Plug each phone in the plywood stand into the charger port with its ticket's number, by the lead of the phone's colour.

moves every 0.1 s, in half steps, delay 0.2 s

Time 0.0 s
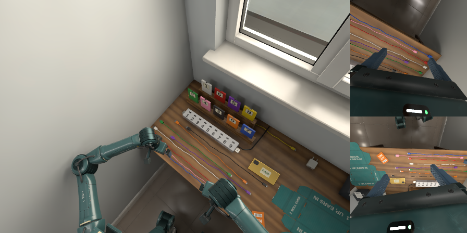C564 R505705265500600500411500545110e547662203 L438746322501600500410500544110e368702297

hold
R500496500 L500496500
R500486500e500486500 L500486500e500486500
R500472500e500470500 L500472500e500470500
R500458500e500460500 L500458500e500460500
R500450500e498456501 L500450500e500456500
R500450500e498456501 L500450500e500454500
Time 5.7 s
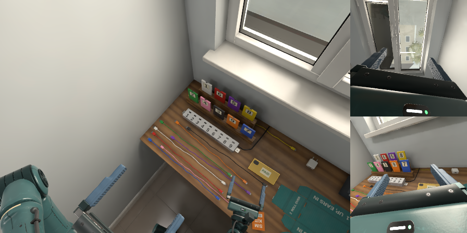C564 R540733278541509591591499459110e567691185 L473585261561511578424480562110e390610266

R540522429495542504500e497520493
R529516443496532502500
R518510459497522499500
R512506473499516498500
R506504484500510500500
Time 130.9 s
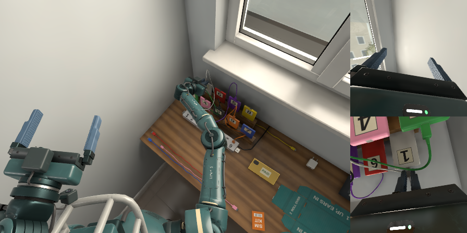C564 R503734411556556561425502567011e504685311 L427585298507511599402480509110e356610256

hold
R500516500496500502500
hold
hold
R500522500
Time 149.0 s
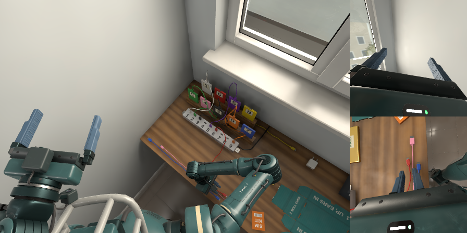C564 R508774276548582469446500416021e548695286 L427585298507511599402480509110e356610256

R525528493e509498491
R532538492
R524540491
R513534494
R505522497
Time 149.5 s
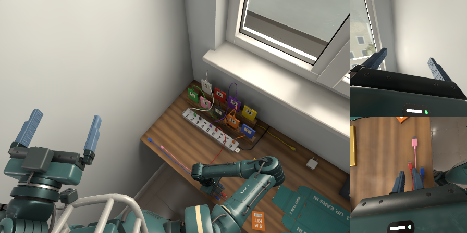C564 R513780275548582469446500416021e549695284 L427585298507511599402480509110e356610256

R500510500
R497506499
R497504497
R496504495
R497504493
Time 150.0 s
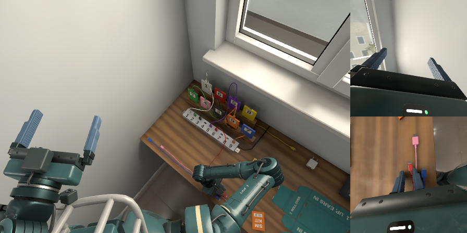C564 R514784274549582469447500415020e549697284 L427585298507511599402480509110e356610256

R502504490
R508506490
R514506487
R518506487
R515508489
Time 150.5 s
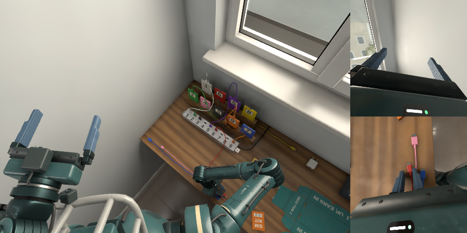C564 R514784273548582469447500415021e550697283 L427585298507511599402480509110e356610256

R512508492
hold
R508506494501500497479
hold
hold
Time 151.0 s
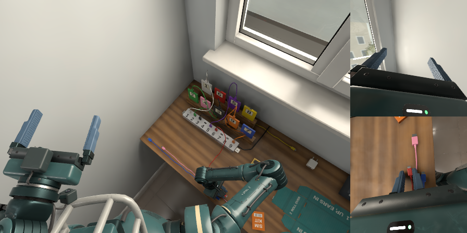C564 R516784272548582469446499416020e551696282 L427585298507511599402480509110e356610256

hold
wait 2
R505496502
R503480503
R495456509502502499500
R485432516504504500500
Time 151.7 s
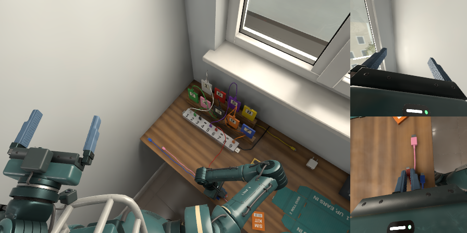C564 R516784271548582469446500416011e551696281 L427585298507511599402480509110e356610256

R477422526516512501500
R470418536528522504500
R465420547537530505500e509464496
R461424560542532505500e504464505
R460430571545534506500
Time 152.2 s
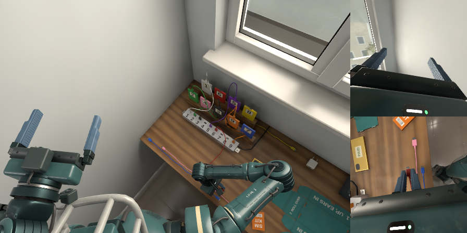C564 R512767277544586475439509421012e555689279 L427585298507511599402480509110e356610256

R463436577545534508500
R465440582545534506500
R470444589545534506500
R476450595545534506500
R482454599547534507500
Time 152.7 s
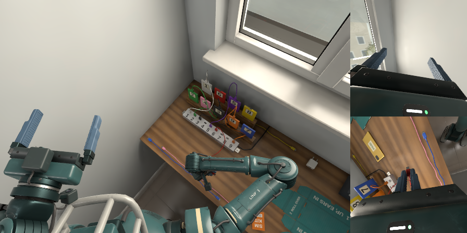C564 R502748296535594501417531453011e555681282 L427585298507511599402480509110e356610256

R488460603547534507500e485482520
R494462606545534508500
R498466606545534506500
R503470607546534505500
R510474608546534505500
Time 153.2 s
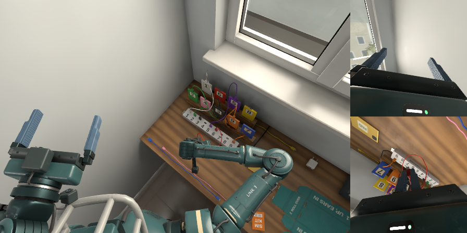C564 R497736323534589529407537498011e550677287 L427585298507511599402480509110e356610256

R516476607545534506500
R520480605547534507500e480506518
R524484604547532507500e478506519
R530488603545532506500e476512520
R535494600542532505500e472516522
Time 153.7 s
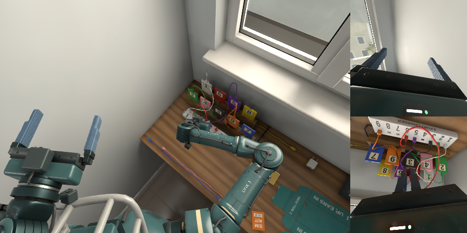C564 R500729352544574552412523541011e544679293 L427585298507511599403480509110e356609256

R541500602533524505500e473512519
R545506603521514502500e472510520
R548512595511506499500e476508515
R549518583e481510511
R542518562e483510510
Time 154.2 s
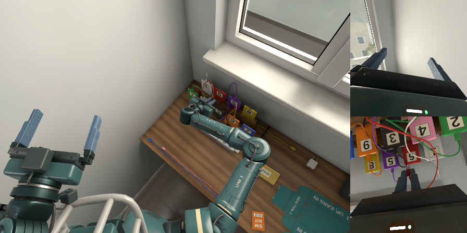C564 R510727380555557561425501566011e536682299 L427585298507511599402480509110e356610256

R532516540e486506509
R520512524500498500500
R510508513
hold
hold
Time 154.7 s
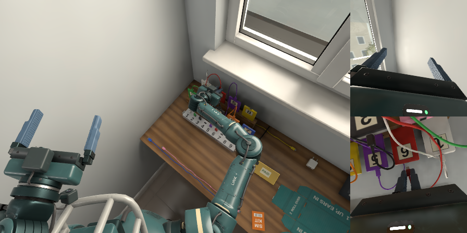C564 R520731395556555562425500567011e532683301 L427585298507511599402480509110e356610256

hold
R502500499
hold
hold
hold
R500504500
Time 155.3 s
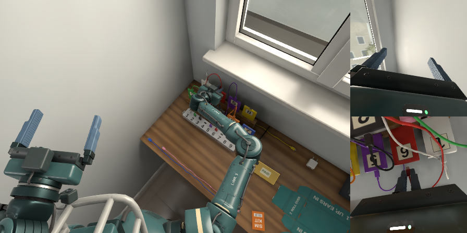C564 R520731395555556562425500566011e532684302 L427585298507511599402480509110e356610256

R500508500501502497500
R500510500
R500510500
R500508500
R500506500
R500506500
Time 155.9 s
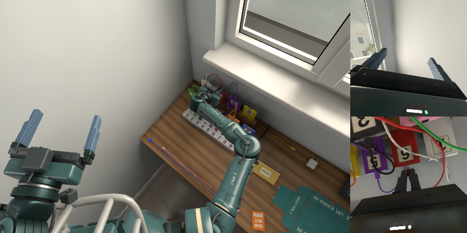C564 R520733396556555562426501567011e531685302 L427585298507511599402480509110e356610256

R500508500498500501500
R501512502
R501518502497500503500
hold
hold
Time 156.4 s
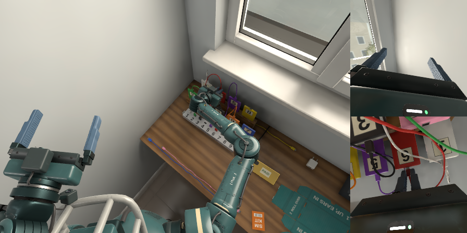C564 R520734396556555562426501567011e531685302 L427585298507511599402480509110e356610256

hold
hold
R502516499
R502522499496500502500
R502526499495500503500
R502532499492498506500
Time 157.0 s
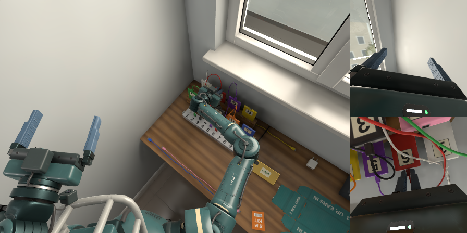C564 R520735396556555562426500567011e531686302 L427585297507511599402480509110e356610256

R502534499
hold
R501526497495500503500
R501516497496500500500
R502508499497500499500
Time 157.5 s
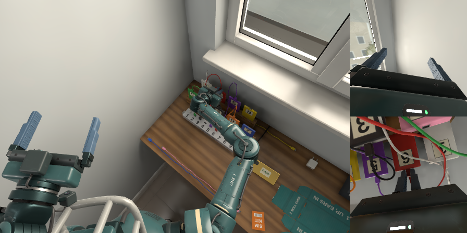C564 R520735396555555562425500566011e531686302 L427585297507510599402480509110e356610256

R502502499
R502498499500500500500
hold
hold
R500498500
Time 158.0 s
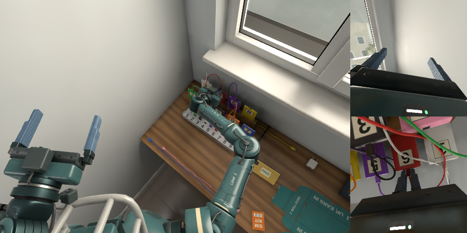C564 R520735396556555562425501566011e531686302 L427585298507511599402480509110e356610256

hold
hold
hold
R500500500500500500510
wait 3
R497500499500500500503
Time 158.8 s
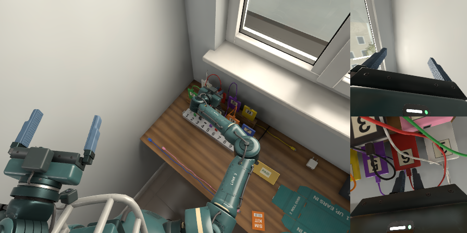C564 R521735396556555562425501567021e531686302 L427585298507511599402480509110e356610256

R492496493
R485490481
R473482462e516484492
R462478441
R452478414
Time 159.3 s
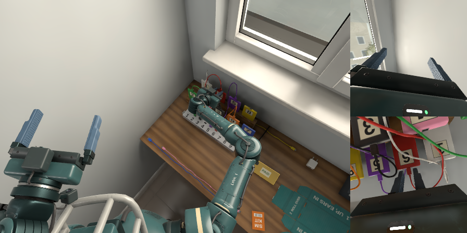C564 R518734393556555562425501567024e532686301 L427585298507511599402480509110e356610256

R448482396
R456488395495498498500
R465496406488492497500e520490486
R474504420474484496500
R482508431463476497500
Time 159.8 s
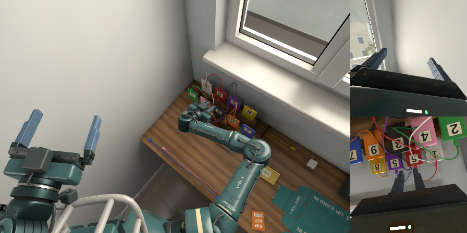C564 R506729368555556562424502565024e538684297 L427585298507511599402480509110e356610256

R484510437454470497500
R484510437452466496500
R487510433452466496500
R491512432452466496500
R493514428454466495500e518486483
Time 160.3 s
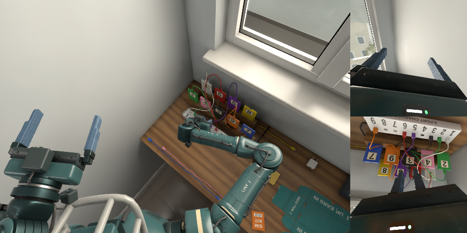C564 R501731350543575551411525538024e545680293 L427585298507511599402480509110e356610256

R496516425454468495500e517484485
R501516420452468496500
R504516419452466496500
R508516417454468495500
R512522411452468496500
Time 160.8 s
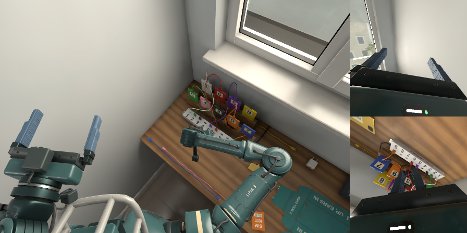C564 R500734330534591525407536495024e550677288 L427585298507511599402480509110e356611256

R515524409452468496500
R520526405454466495500
R524532399454466495500e515506480
R529538392454468495500
R534546387454470495500
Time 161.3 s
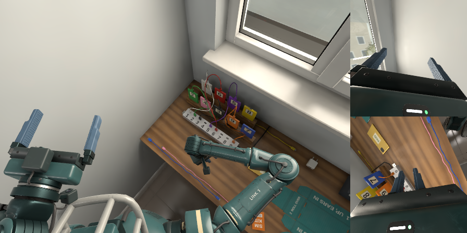C564 R504741305535594495417528452024e554678283 L427585298507511599402480509110e356610256

R538554386456470496500
R540564391463474497500
R539572403471480498500
R533576423479486498500
R525576444488492499500e497522497
